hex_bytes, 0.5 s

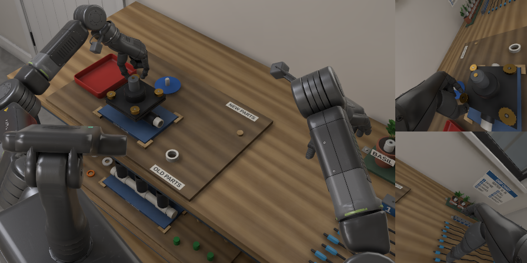R 264 731 675, 0 100 0, 77 0 64, 96, tips 15 -12 123, 21 106 124, 4 106 125, -13 107 122, -28 104 102. L -186 946 1131, -1 100 0, -100 -1 -8, 15, tips 15 -25 124, 15 -68 125, 6 -44 75, -10 -40 66, -22 -39 60. Base. Camera 1061, 0 72 69, 100 0 0

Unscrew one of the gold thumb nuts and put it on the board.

7FF7FC7FE8008008000008008008008008008008008008008008008008008008008028047FE800800800FFF8007AC7F080A8677F18008008008008007EF8058007F2800800800
